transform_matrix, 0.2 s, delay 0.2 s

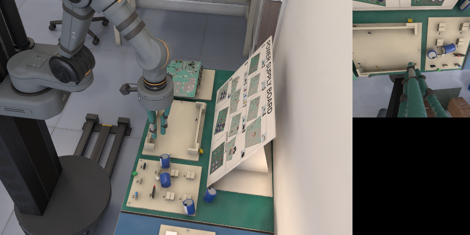R 479 -97 876, -1 1 -100, 65 -76 -1, 20. Base. Camera 655 -861 1775, -10 67 -73, 99 15 0
matrix: 0.761 0.648 -0.009 0.479 0.648 -0.761 0.007 -0.097 -0.002 -0.011 -1.000 0.876; gripper: 0.020
base: 0.000 0.000 0.000

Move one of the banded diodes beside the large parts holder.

matrix: 0.917 0.398 -0.007 0.475 0.398 -0.917 0.001 -0.115 -0.006 -0.004 -1.000 0.877; gripper: 0.019
